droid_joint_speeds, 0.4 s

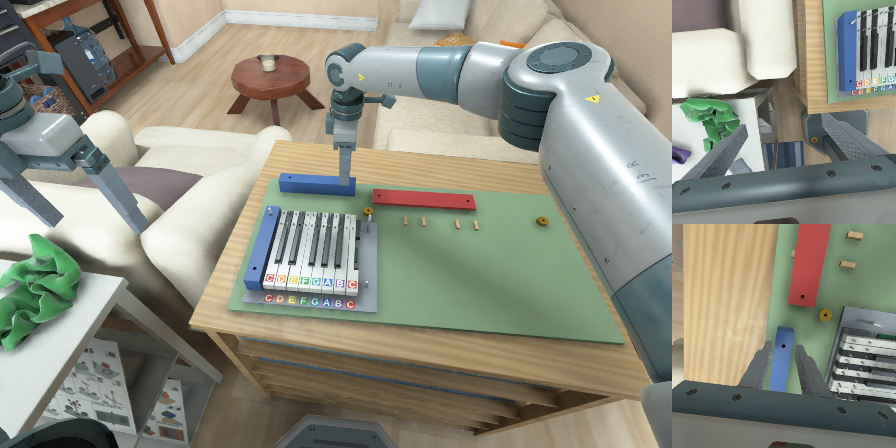R joints 94 1 -108 58 -77 77 -35, 718 40 76, 0 0 -100, -100 0 0, 40. L joints 116 78 -97 133 -73 100 -124, 395 400 236, 0 0 -100, 0 -100 0, 128. Torso joints 666. Base. Camera 132 10 586, 64 6 -77, 9 -100 0

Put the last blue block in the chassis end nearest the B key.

[-0.06, 0.00, -0.02, -0.02, -0.04, -0.05, -0.01, 0.69, 0.00, 0.00, 0.00, 0.00, 0.00, 0.00, 0.00, 0.00, 0.000, 0.000, 0.000, 0.000]
